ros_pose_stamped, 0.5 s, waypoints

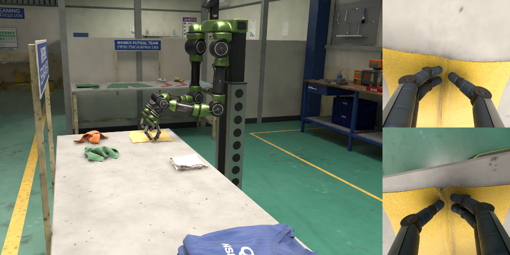R 470 -101 819, 0 0 -100, -100 9 0, 11, tips 0 -12 146, 12 16 146, -12 16 146. L 492 131 819, 1 0 -100, 100 -9 1, 11, tips 0 12 146, 12 -16 147, -12 -15 147. Base. Camera 1016 2356 1441, -32 -92 -23, -94 33 1
right_pose: {position: {x: 0.4700, y: -0.1007, z: 0.8188}, orientation: {x: -0.674, y: 0.739, z: 0.000, w: 0.002}}
right_gripper: {position: 0.0108}
right_thumb: {thumb_x: 0.0000, thumb_y: -0.0122, thumb_z: 0.1456}
right_index: {index_x: 0.0115, index_y: 0.0158, index_z: 0.1459}
right_middle: {middle_x: -0.0115, middle_y: 0.0156, middle_z: 0.1464}
left_pose: {position: {x: 0.4923, y: 0.1315, z: 0.8193}, orientation: {x: 0.740, y: 0.673, z: 0.001, w: 0.005}}
left_gripper: {position: 0.0106}
left_thumb: {thumb_x: 0.0000, thumb_y: 0.0122, thumb_z: 0.1458}
left_index: {index_x: 0.0115, index_y: -0.0159, index_z: 0.1465}
left_middle: {middle_x: -0.0115, middle_y: -0.0152, middle_z: 0.1468}
base: {forward: 0.0000, left: 0.0000, turn_left: 0.000}

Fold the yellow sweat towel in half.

right_pose: {position: {x: 0.4694, y: -0.1013, z: 0.8160}, orientation: {x: -0.674, y: 0.739, z: 0.000, w: 0.001}}
right_gripper: {position: 0.0000}
right_thumb: {thumb_x: 0.0000, thumb_y: -0.0067, thumb_z: 0.1451}
right_index: {index_x: 0.0115, index_y: 0.0065, index_z: 0.1459}
right_middle: {middle_x: -0.0115, middle_y: 0.0088, middle_z: 0.1462}
left_pose: {position: {x: 0.4910, y: 0.1319, z: 0.8155}, orientation: {x: 0.740, y: 0.673, z: 0.000, w: 0.002}}
left_gripper: {position: 0.0000}
left_thumb: {thumb_x: 0.0000, thumb_y: 0.0112, thumb_z: 0.1458}
left_index: {index_x: 0.0115, index_y: -0.0068, index_z: 0.1463}
left_middle: {middle_x: -0.0115, middle_y: -0.0096, middle_z: 0.1468}
base: {forward: -0.0001, left: 0.0000, turn_left: 0.000}
